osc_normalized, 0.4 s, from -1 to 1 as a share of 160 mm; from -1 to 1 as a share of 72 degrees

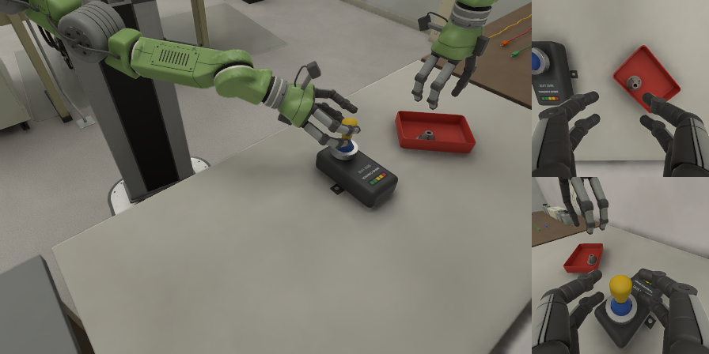R 592 326 910, 53 75 -41, 82 -58 0, 50, tips 19 -33 146, 18 33 146, -18 33 146, -18 -33 146. L 631 529 943, 0 0 -100, -12 99 0, 60, tips 19 38 146, 18 -38 146, -18 -38 146, -18 38 146. Base. Camera 1012 -98 1354, -61 33 -72, 49 87 -1

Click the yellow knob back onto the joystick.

[-0.009, -0.009, 0.051, -0.001, 0.002, -0.007, 0.24, 0.000, 0.000, 0.000, 0.000, 0.000, 0.000, 0.000, 0.000, 0.000, 0.000, 0.000, 0.000, 0.002, 0.000, -0.002, 0.000, 0.000, 0.000, 0.04, 0.000, 0.000, 0.000, 0.000, 0.000, 0.000, 0.000, 0.000, 0.000, 0.000, 0.000, 0.000, 0.000, 0.000, 0.000]
